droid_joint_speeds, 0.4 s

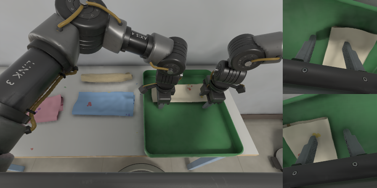R joints 103 41 -124 121 -62 -10 75, 463 -290 30, 11 0 -99, -99 -1 -11, 55. L joints 98 -16 -113 86 -67 3 103, 460 -87 31, 11 0 -99, 99 0 11, 55. Torso joints 641. Base. Head 0 55. Camera 122 0 566, 57 0 -82, 0 -100 0

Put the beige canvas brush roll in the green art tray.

[0.00, 0.00, 0.00, 0.00, 0.00, 0.00, 0.00, 0.50, 0.00, 0.00, 0.00, 0.01, 0.00, 0.00, 0.01, 0.50, 0.000, 0.000, 0.000, 0.000, 0.00, 0.00]
